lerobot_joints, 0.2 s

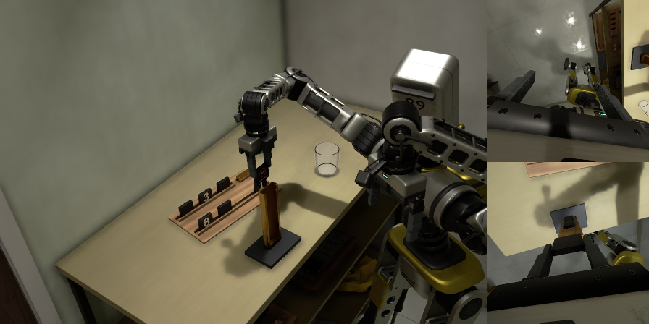R joints 135 56 -108 102 118 -104 110, 389 -270 305, 0 0 -100, -90 -44 0, 54. L joints -13 145 52 82 145 -115 38, 327 237 480, 0 0 -100, 0 -100 0, 110. Torso joints 468. Base. Camera 833 849 1158, -27 -78 -57, -92 39 -9
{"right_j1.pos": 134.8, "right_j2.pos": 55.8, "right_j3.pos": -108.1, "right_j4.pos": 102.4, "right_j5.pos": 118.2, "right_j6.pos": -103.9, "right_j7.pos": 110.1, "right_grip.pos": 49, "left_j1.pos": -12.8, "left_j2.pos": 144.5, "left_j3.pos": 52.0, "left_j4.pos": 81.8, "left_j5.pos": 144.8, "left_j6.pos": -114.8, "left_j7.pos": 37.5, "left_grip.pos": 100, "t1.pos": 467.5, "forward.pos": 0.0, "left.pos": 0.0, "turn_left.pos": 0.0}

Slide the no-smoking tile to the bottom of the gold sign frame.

{"right_j1.pos": 134.6, "right_j2.pos": 55.6, "right_j3.pos": -107.8, "right_j4.pos": 104.3, "right_j5.pos": 118.6, "right_j6.pos": -102.9, "right_j7.pos": 112.1, "right_grip.pos": 45, "left_j1.pos": -12.8, "left_j2.pos": 144.5, "left_j3.pos": 52.0, "left_j4.pos": 81.8, "left_j5.pos": 144.8, "left_j6.pos": -114.8, "left_j7.pos": 37.5, "left_grip.pos": 100, "t1.pos": 467.5, "forward.pos": 0.0, "left.pos": 0.0, "turn_left.pos": 0.0}
